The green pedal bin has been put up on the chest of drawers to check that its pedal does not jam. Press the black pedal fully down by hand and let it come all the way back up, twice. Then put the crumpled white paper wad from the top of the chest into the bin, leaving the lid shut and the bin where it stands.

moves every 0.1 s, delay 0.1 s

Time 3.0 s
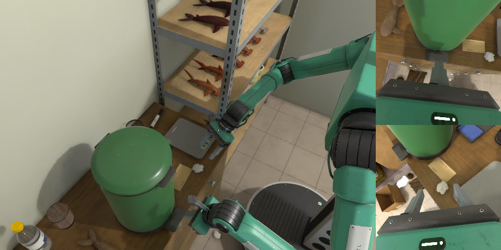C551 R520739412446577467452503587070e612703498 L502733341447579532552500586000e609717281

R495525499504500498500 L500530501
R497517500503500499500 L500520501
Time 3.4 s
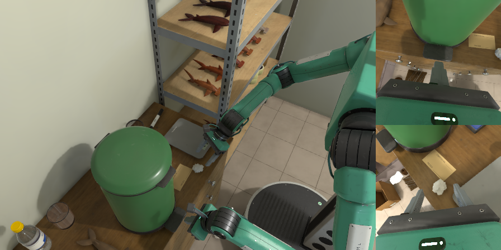C551 R517749411448581471451500587070e610704493 L501745341447579532552500586000e613719285

L501500500
hold
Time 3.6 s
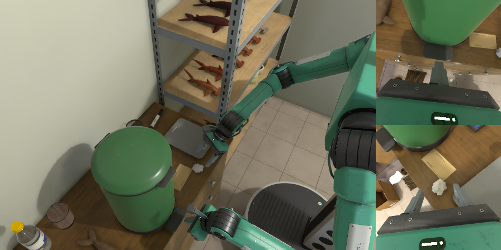C551 R517750411448581471451500587070e610705492 L501746341447579532552500586000e614719285

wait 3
R502498500 L502497501
hold
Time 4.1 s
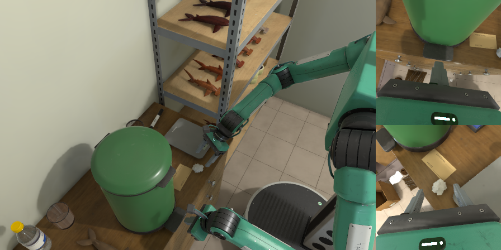C551 R517750411448581471451500587070e610705492 L501746341447579532552500586000e614719285

R502498501 L502498500
hold
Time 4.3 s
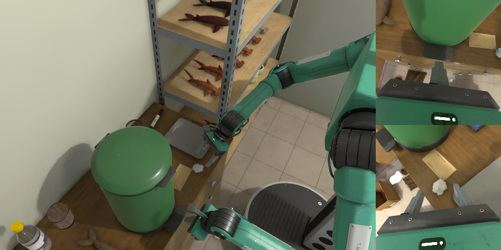C551 R517750411448581471451500587070e610705492 L501746341447579532552500586000e614719285

hold
L496500503
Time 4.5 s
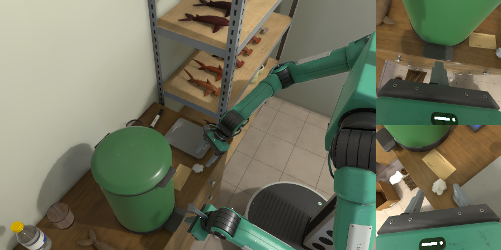C551 R517750411448581471451500587070e610705493 L501746341447579532552500586000e614719285

L490501506
L484503510
